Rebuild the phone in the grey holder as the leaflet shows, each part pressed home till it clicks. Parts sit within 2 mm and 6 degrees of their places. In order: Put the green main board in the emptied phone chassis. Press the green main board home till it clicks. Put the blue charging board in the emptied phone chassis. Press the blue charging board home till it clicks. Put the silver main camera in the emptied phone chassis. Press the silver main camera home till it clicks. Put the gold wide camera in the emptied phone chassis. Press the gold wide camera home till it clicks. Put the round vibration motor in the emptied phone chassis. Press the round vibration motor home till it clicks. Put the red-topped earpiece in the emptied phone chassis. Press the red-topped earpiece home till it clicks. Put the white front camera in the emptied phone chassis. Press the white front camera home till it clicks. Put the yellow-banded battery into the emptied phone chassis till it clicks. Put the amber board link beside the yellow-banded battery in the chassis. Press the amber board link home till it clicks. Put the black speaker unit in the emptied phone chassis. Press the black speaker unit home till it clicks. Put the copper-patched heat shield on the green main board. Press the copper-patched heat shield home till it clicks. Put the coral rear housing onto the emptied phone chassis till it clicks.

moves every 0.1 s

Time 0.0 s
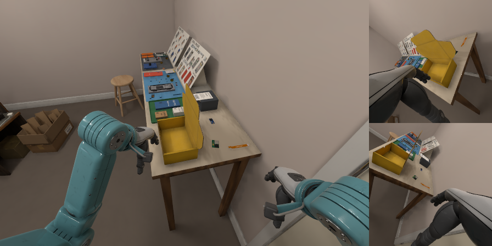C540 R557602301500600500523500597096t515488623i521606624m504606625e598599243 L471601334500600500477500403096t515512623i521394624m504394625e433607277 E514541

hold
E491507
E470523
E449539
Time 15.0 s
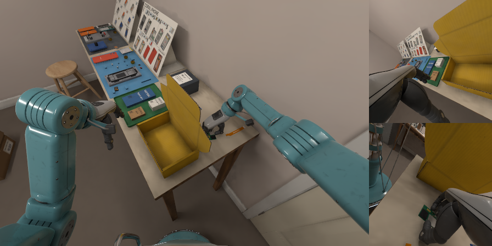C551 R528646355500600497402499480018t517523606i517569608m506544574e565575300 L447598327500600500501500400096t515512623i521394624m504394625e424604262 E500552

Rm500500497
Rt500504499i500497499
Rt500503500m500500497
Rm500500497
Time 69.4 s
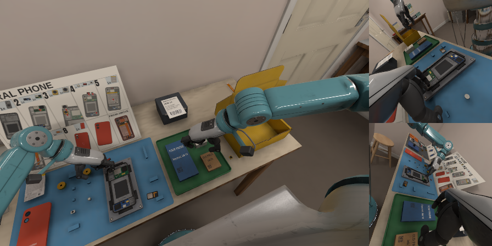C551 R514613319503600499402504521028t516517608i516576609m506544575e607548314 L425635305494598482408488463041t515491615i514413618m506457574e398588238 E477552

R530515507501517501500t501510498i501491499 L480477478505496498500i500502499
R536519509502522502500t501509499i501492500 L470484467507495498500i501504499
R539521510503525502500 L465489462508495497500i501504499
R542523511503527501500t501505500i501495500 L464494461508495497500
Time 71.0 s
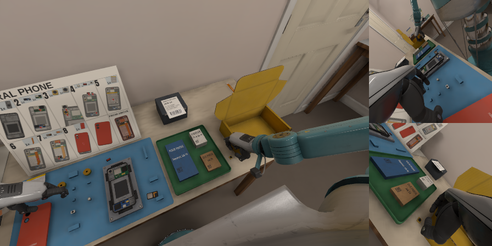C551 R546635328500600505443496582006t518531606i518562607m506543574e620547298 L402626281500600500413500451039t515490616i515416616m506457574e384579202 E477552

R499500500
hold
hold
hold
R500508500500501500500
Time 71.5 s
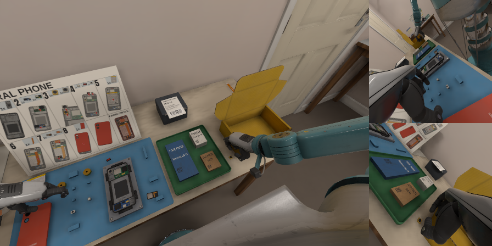C551 R546635328500600505443496582006t518531606i518562608m506543574e620547298 L402626281500600500413500451039t515490616i515416616m506457574e384579202 E477552

R500517500
R500522500500501500500
R500521499500502500500
R500517499
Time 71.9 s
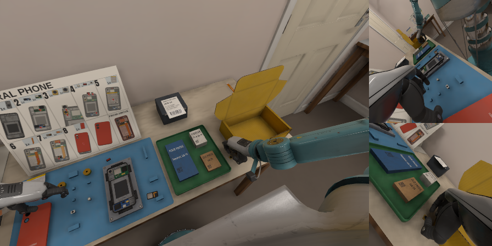C551 R546643328500600505444496583006t518531606i518562608m506543574e618552300 L402626281500600500413500451039t515490616i515416616m506457574e384579202 E477552

R500513500
R500507500
hold
hold
Rt500504501i500496501
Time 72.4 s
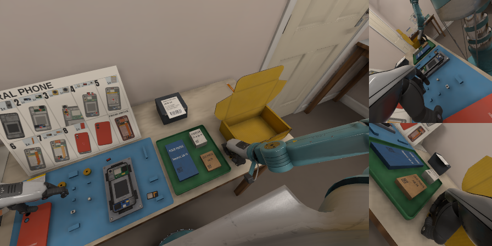C551 R546646328500600506445496583006t517532606i518562607m506543574e617554300 L402626281500600500413500451039t515490616i515416616m506457574e384579202 E477552

hold
Ri500495501
Rt500502500i500495500
R501501499t500498500i500499500
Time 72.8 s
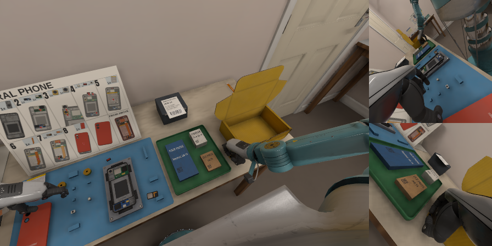C551 R545646328500600506445495583001t517535606i518558608m506543574e617554300 L402626281500600500413500451039t515490616i515416616m506457574e384579202 E477552

Rt501500499i501498499m500500499
R501502499t501501498i501498498m500500497
Rt501503499i501497499
Ri500497499m500500497
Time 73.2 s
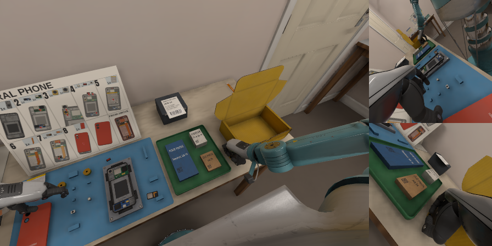C551 R546646328500600506445496583001t518534605i519558607m506543572e617554300 L402626281500600500413500451039t515490616i515416616m506457574e384579202 E477552

Rt500503499m500500497
Rt500504499i500496499m500500497
Ri501495498m500500497
Rt501505498m500500497
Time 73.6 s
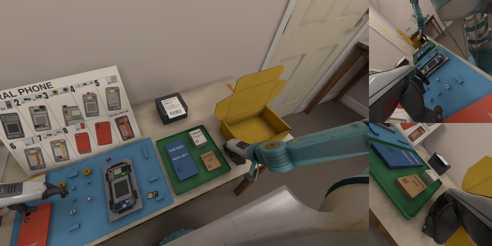C551 R546646328500600505445496583001t518534606i519557608m506543568e617554300 L402626281500600500413500451039t515490616i515416616m506457574e384579202 E477552

hold
Rm500500497
R500501500
R500495500500499500500
R499488500500498500500m500501498
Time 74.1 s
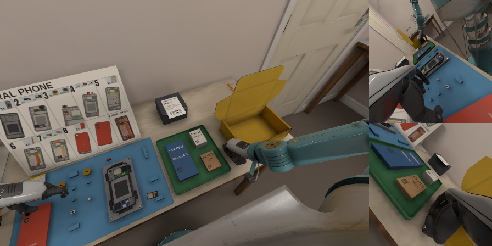C551 R546645328500600505444496583001t518534606i519557608m506543565e617553300 L402626281500600500413500451039t515490616i515416616m506457574e384579202 E477552

R495480500500495500500
R491477499500492500500
R482476497500490500500
R473478495500488500500
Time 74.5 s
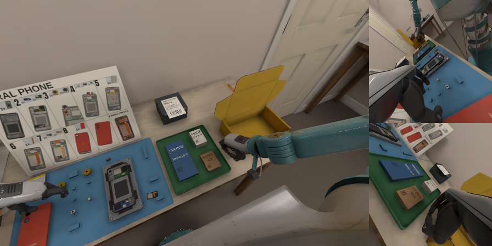C551 R540635327500600505435496576001t518534606i519557608m506544563e618549299 L402626281500600500413500451039t515490616i515416616m506457574e384579202 E477552

R462483493500485500500
R453488492500483501500
R447494491500482501500
R445498490500482500500e466521530
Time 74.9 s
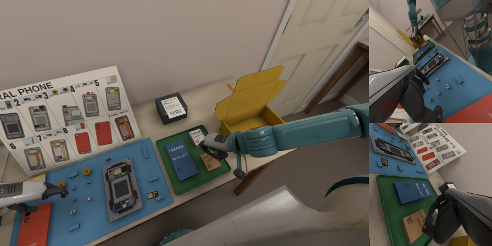C551 R520631323498600505418495558001t518534606i519557608m506544563e611555307 L402626281500600500413500451039t515490616i515416616m506457574e384579202 E477552

R445500490500481500500e460518531
R445499490500481500500
R445500489500481500500
R444500489500482500500
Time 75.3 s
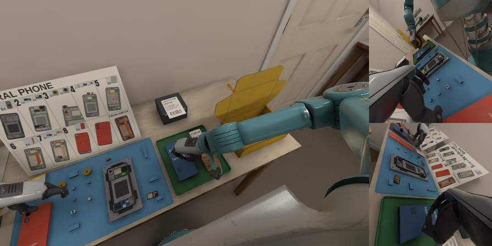C551 R497632318497600505406496533001t518534606i519557608m506544563e593563319 L402626281500600500413500451039t515490616i515416616m506457574e384579202 E477552

R444500490500482500500
R444499490500481501500e446500522
R445499490500481501500
R445499490500481500500
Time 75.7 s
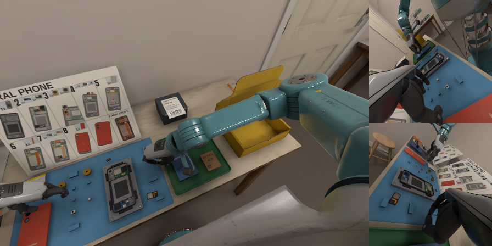C551 R474631314496600504400496507001t518534606i519557608m506544563e571564328 L402626281500600500413500451039t515490616i515416616m506457574e384579202 E477552

R445500490499482500500
R444500490499482501500
R445501490500481501500
R445502490500481500500
